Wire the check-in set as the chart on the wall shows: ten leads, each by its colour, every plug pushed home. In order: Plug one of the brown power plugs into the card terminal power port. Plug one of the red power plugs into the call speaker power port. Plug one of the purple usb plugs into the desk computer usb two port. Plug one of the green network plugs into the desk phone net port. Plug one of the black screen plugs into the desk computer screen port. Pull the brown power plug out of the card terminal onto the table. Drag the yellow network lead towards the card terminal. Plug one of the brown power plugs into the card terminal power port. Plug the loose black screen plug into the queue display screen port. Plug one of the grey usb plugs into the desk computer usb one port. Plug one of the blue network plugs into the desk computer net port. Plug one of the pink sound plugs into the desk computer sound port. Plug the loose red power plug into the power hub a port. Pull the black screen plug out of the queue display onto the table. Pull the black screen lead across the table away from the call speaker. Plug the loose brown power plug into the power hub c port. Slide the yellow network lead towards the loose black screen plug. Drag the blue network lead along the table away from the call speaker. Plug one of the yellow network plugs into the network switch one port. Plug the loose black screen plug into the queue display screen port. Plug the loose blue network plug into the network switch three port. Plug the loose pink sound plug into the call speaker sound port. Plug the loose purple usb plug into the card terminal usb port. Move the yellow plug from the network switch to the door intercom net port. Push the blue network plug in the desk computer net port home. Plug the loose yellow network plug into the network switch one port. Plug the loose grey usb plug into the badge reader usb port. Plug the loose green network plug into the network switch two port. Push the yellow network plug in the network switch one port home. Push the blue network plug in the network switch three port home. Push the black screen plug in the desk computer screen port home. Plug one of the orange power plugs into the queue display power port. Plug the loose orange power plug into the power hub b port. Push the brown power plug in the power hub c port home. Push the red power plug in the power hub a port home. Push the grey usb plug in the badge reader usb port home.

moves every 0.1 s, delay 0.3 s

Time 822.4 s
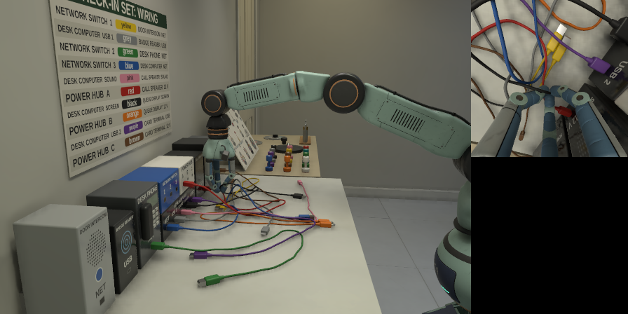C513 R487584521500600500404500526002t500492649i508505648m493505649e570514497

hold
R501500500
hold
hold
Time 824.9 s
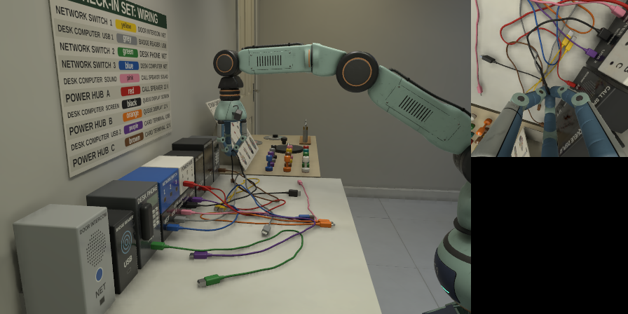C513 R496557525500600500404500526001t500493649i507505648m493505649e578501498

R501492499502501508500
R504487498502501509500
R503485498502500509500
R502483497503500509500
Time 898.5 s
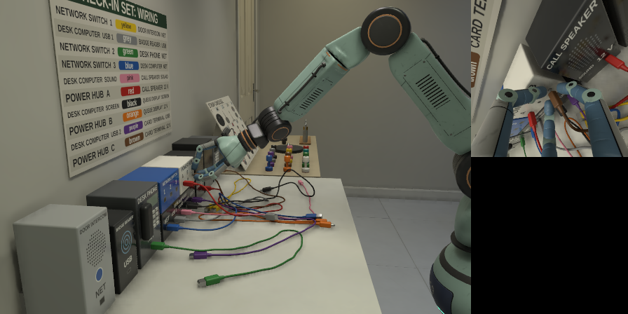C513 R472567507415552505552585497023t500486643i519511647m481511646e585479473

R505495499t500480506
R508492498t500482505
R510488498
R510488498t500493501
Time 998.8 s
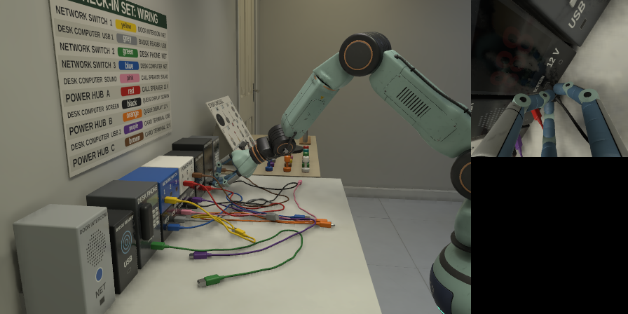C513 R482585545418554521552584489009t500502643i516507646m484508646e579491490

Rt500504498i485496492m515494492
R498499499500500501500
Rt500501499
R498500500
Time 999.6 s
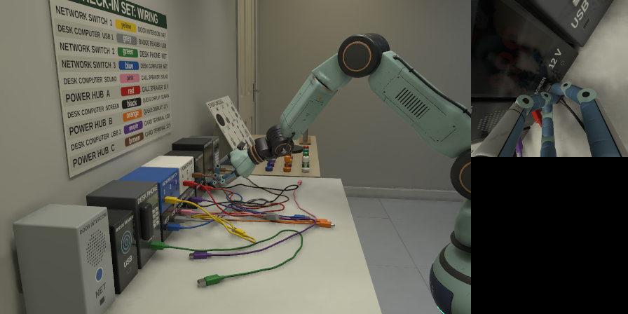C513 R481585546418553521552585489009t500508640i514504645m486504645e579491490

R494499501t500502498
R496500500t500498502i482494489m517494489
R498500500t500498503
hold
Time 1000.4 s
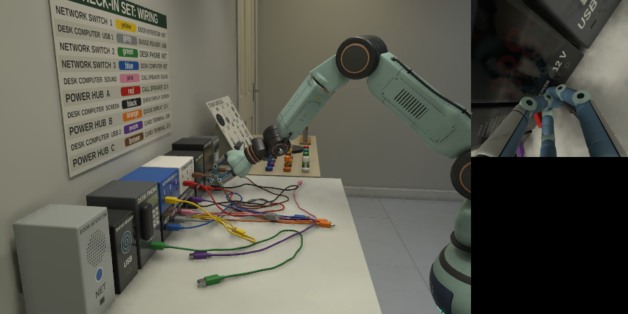C513 R479585546418553521552585489002t500514635i506499641m494500641e578492490

Rt500471510i510509503m490509503
Rt500463512i518514505m482513505
Rt500468511i516513505
Rt500483503i508510502m492509502
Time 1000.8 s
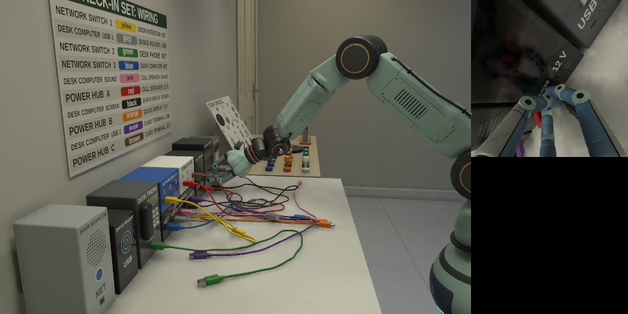C513 R479584546418553521552585489002t500511635i507497641m493498642e578492490

Rt500485503m498505501
Rt500485503
R498499500t500484504
Rt500484504
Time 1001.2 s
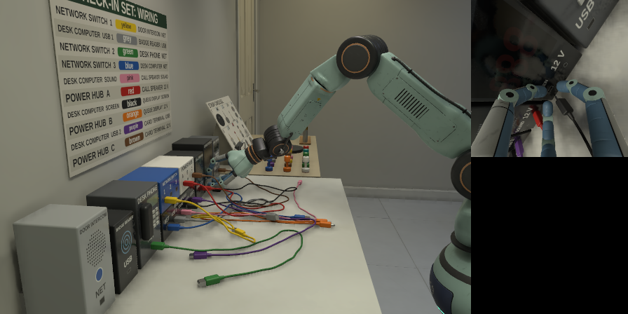C513 R479585546418553521552585489028t500485642i523511646m477511646e578492490

Rt500483505
R497499500t500483506
R498498500t500482507
R500497500t500482507
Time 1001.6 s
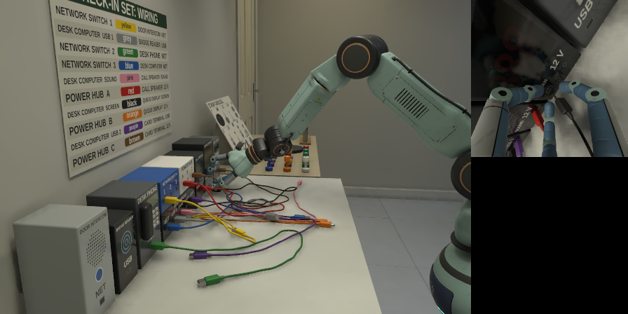C513 R480585546418553521552585489032t500481641i523513646m477513647e578492490

R502496499t500482507
R504495498
R507492498
R510488498
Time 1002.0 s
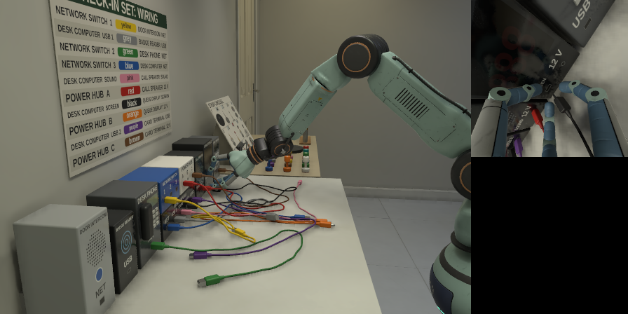C513 R481585546418553521552585489035t500476644i523513646m477513647e579491490

R511488498t500494502
R507493499t500506499
Rt500511498
Rt500510498
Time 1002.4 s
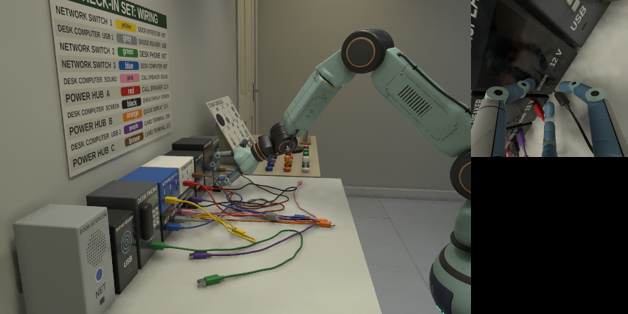C513 R485580545418553521552585489045t500461649i523513646m477513647e582487488

hold
Rt500504498i498499499m503498499
R500499500t500502499i499499500m501499500
R500498500
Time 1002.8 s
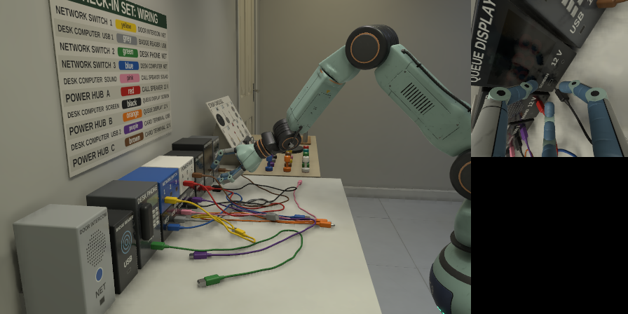C513 R486580545418553521552585489038t500473647i523513646m477513647e583487487

hold
R502498500
R507496498
R512493497
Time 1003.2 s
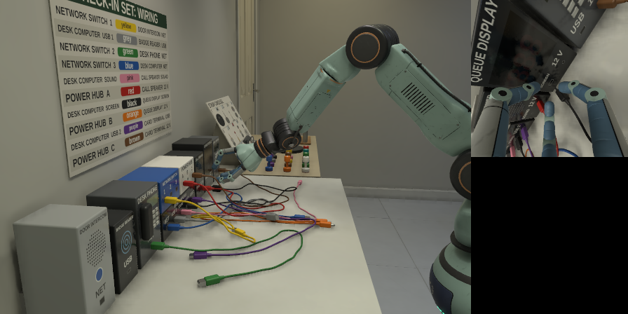C513 R486579545418553521552585489035t500474646i522512646m478512647e583486487

R514491496
R514491496
R514491497
R514490497
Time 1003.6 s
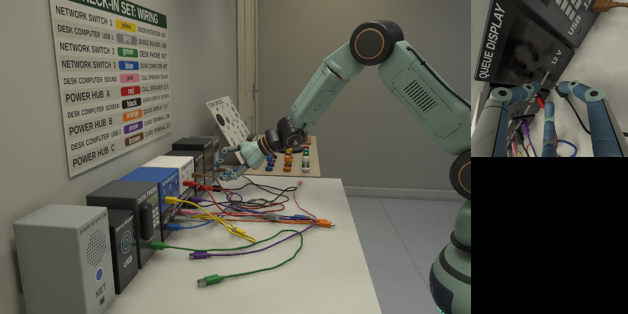C513 R491576543418553521552585489035t500474646i522512646m478512647e586483485

R514491497
R512493497
hold
R501499499
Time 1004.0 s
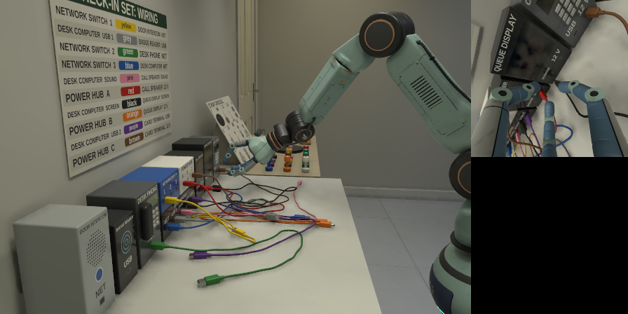C513 R497572542418553521552585489035t500474646i522512646m478512647e591479483

hold
R500500500
R496504501499500499500
R487514504498501495500
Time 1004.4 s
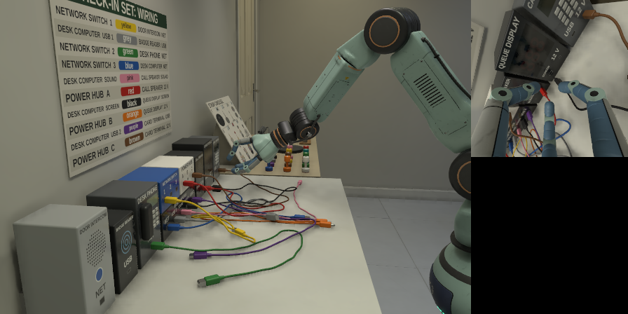C513 R498571541418553521552585489035t500474646i522512646m478512647e592478482

R479523506497502494500
R475526505498501496500
R477524504
R482518503
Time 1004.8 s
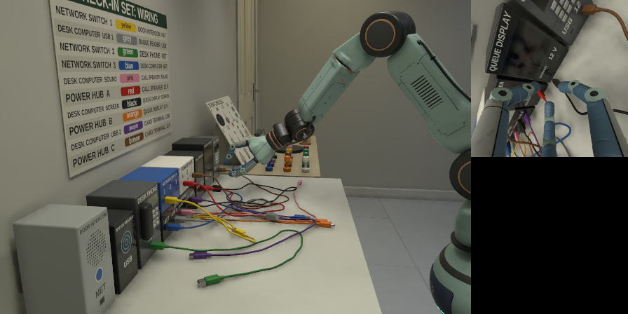C513 R493577543421558520556582486035t500474646i522512646m478512647e587482484

R488512502
R494506502
R498503503
R500500505
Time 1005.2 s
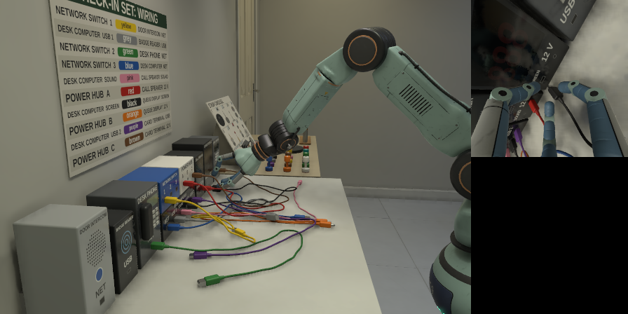C513 R485585544422559520557581485035t500474646i522512646m478512647e580489488

R501500507
R502500507
R502500506
R502499504
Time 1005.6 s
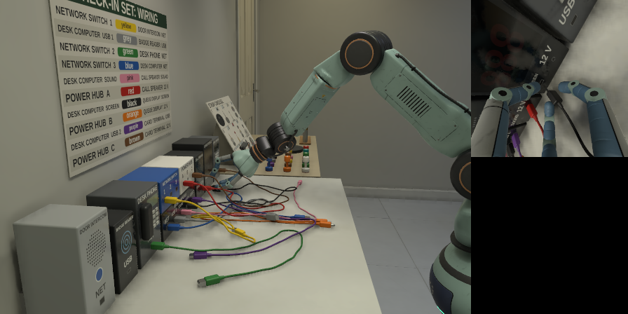C513 R485586546422559520557581485035t500474646i522512646m478512647e580490490

R504497502
R509491498
R513487495
R515484494
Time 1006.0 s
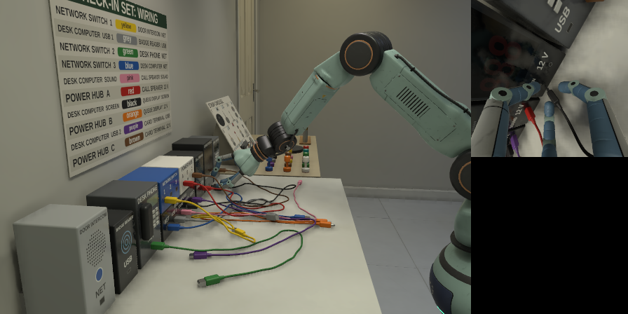C513 R486586548422559520557581485035t500474646i522512646m478512647e581490490

R514487496
R508493498
hold
hold
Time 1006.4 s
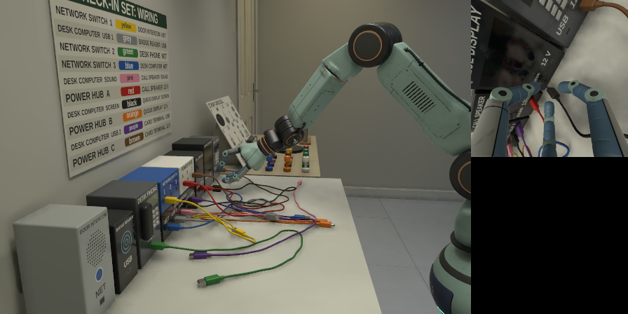C513 R493579546422559520557581485035t500474646i522512646m478512647e585484487

hold
R493503497500492500500
R487508494500484500500
R485511495500480500500
R487511496500480501500
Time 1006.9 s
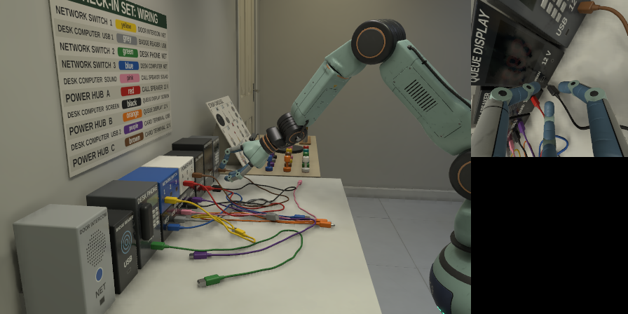C513 R492579546421559519557581486035t500474646i522512646m478512647e585485488

R491511498499481501500
R494510499499483500500
R497507498500489500500
R498503496
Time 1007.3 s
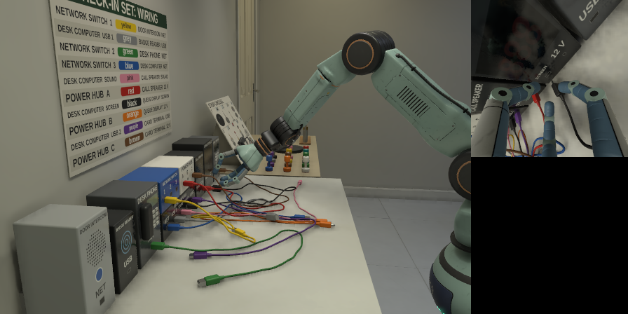C513 R486584543419559496559581503035t500474646i522512646m478512647e581493496

R498501494
R499500493
R499500493
R499500494
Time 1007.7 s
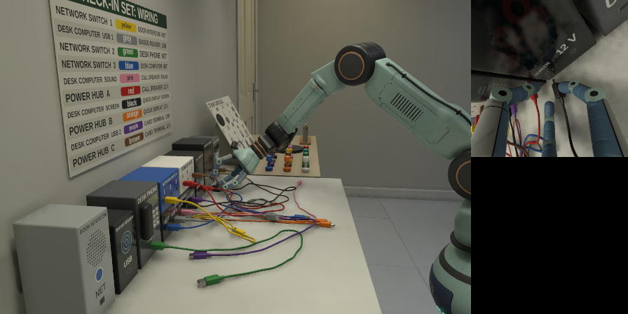C513 R485586541421559485558581511035t500474646i522512646m478512647e579496498

R499499496
R501497498
R506492500
R512488503
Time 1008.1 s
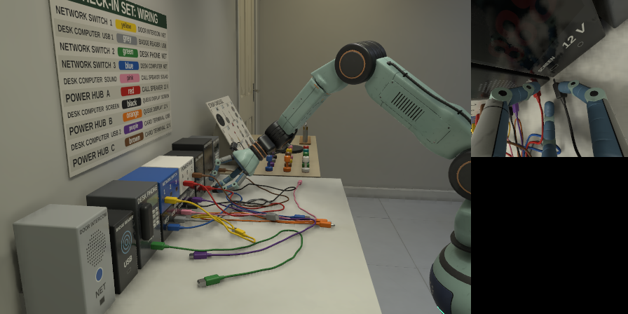C513 R484586539421559485558581511035t500474646i522512646m478512647e579495497

R516486506
R517485507
R511490504
hold
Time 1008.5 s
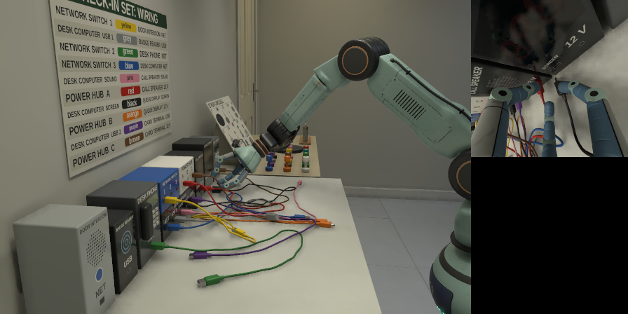C513 R488582539420559485558581511035t500474646i522512646m478512647e583491496

hold
hold
R498502499500504494500t500504500i497499500m503499500
R496504498500508489500t500503499i496498499m505497498
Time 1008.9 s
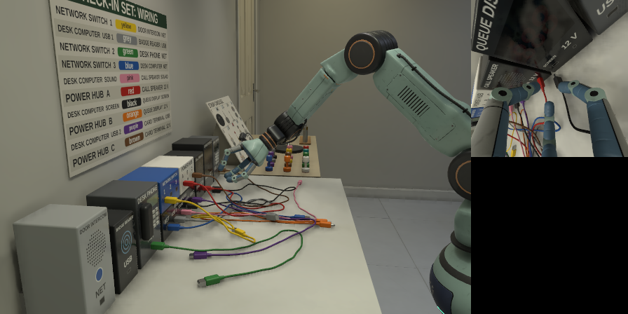C513 R492579541420559485558581511035t500474646i522512646m478512647e585490495

R495505498500509487500t500503500i497499500m502499500
R495505498500509486500t500503499i495497498m505497498
R495504499500509486500t500499501i501501501m499501501
R495504498501509486500t500504499i495497498m506497498
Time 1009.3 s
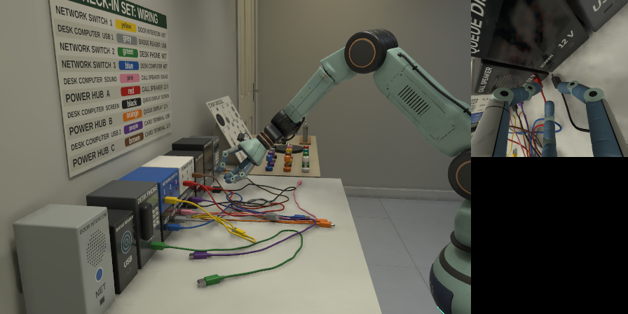C513 R491580540426567491567574506029t500477646i519511646m481511646e584488492

R495505498501510486500t500499501i502501501m499501501
R494505499500510487500m498501501
R494505499500509487500t500498501
R495505499500509487500
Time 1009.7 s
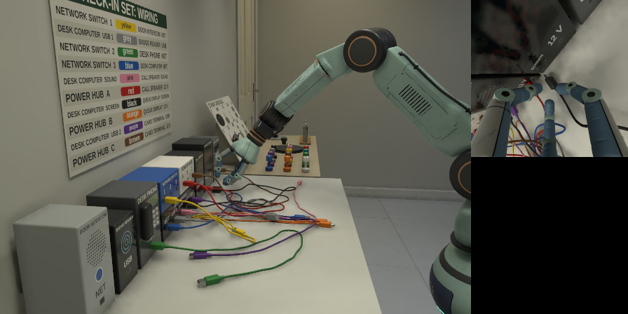C513 R489583540441581500581559496023t500480646i516510645m484509645e581489489

R496508500500506491500
R496509500
R498508500
R499506500
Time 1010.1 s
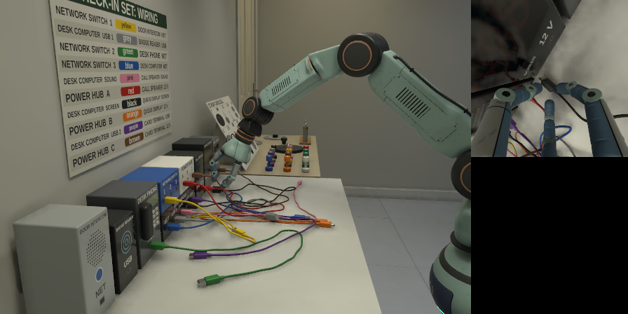C513 R487585540457590507589543484028t500478647i519511646m482511647e576493488

R500504500
hold
hold
hold
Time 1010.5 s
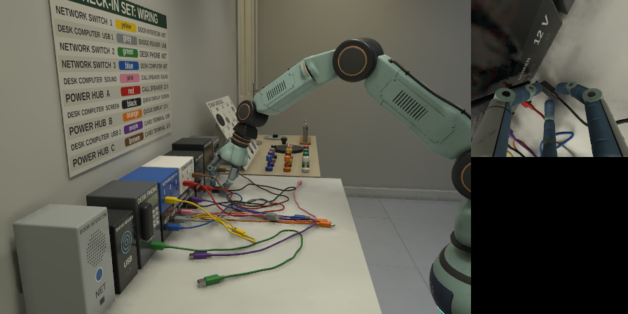C513 R486588540459591507589542484028t500478647i519511646m481511647e575494489

R500501503
R501501505
R501501505t500501500
R501502505
R501504506
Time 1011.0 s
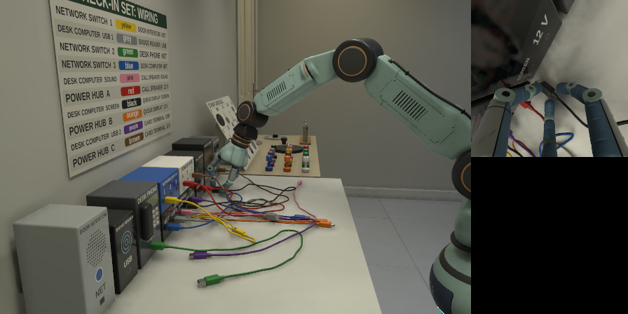C513 R486588541458591507589542484028t500478647i519511646m481511647e575494489

R500505505
R500506504
R500508503
R500508502
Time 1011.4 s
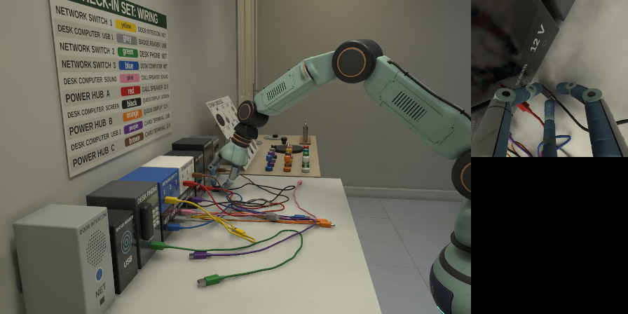C513 R487588543458591507589542484028t500478647i519511646m481511647e575495490

R500508501500500499500
hold
R499507499500500499500
hold
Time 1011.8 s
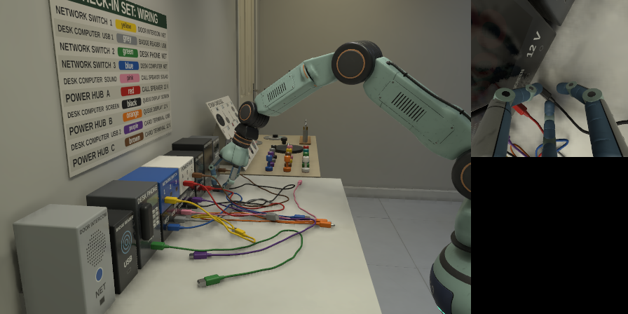C513 R487589544458590507589543484028t500478646i519511646m480511647e575496491

hold
R499503499m502499499
R499500499
R499497499
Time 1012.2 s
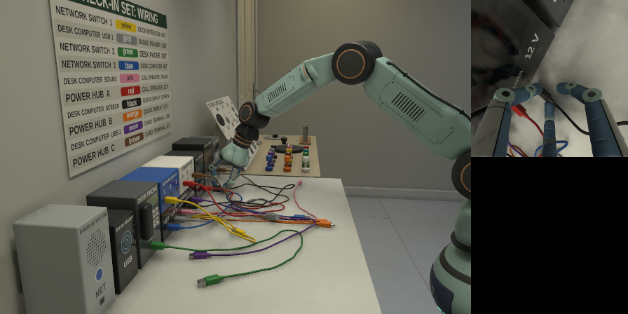C513 R487589545457590508589543483029t500478646i519511646m480512647e575496491

R499494498m502498499
R499494494
R498496490
R498498488m501499500
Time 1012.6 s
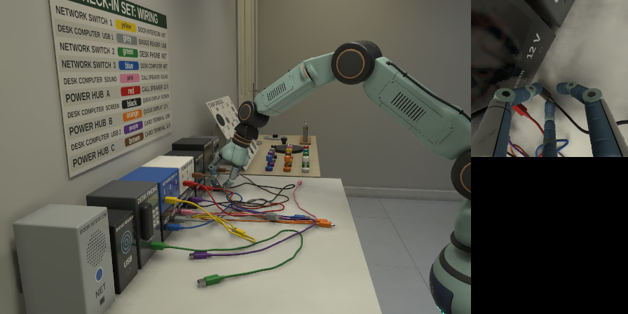C513 R487588544458591508589542484028t500478647i519511646m481511646e575495490

R498499488
hold
R499500497
Rm500498500
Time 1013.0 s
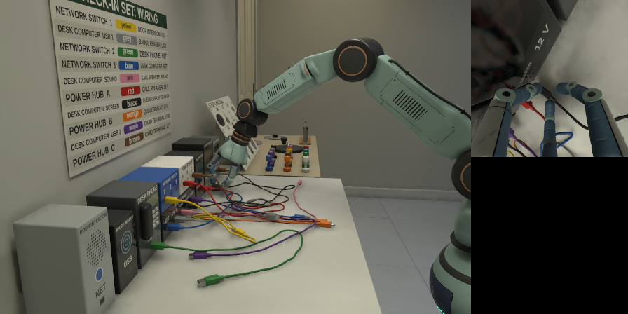C513 R486587540458591508589542484028t500478647i519511646m482511646e575493488

hold
R501500501499500500500m499498500
R503500503496500501500
R506500506493500501500t500501499
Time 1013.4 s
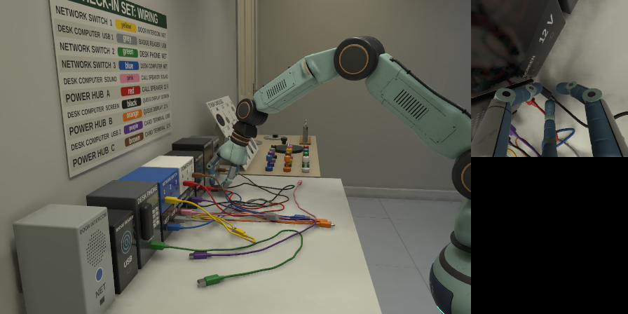C513 R486587539458591508589542484028t500478647i519511646m482511647e575493488

R512500511488500502500m500499500
R516500515485500503500
R517501516484500504500
R515502515484500504500m500501500
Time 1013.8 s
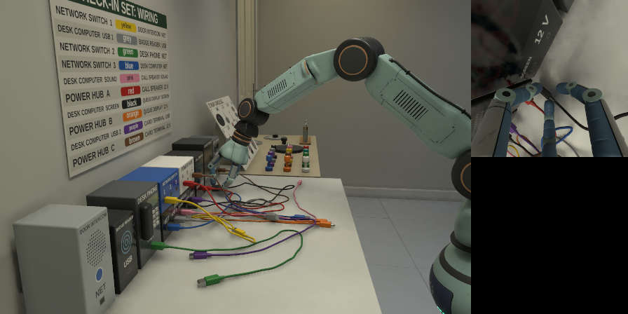C513 R488587540457590501589542480028t500478647i519511646m481510647e576495491

R511502512485500503500t500500501
R508502509486500503500
R505502506490500502500
R503502503494500501500t500494500i505503501m495503500
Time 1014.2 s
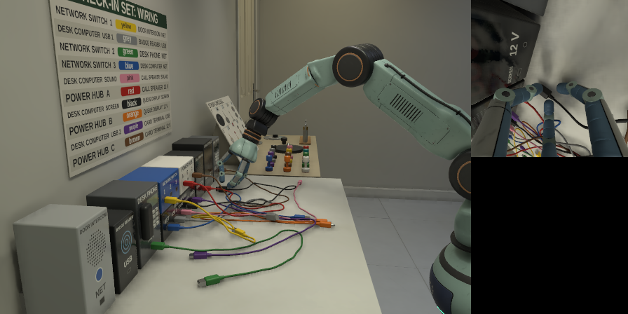C513 R494587546453586480586541471027t500479646i519511646m481510647e578500501

hold
R500500500i504502500
R500498501
R500497501t500502500i499499500m501499500
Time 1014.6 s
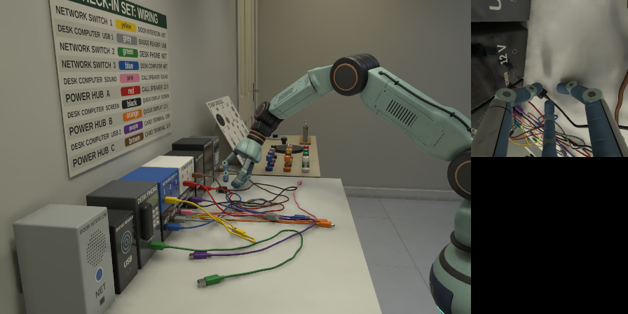C513 R496588548451581469586539466033t500476647i521512647m479512647e579504506

R500494500501500501500m502499500
R501491499503501503500
R502489498509502507500
R504487497514503511500
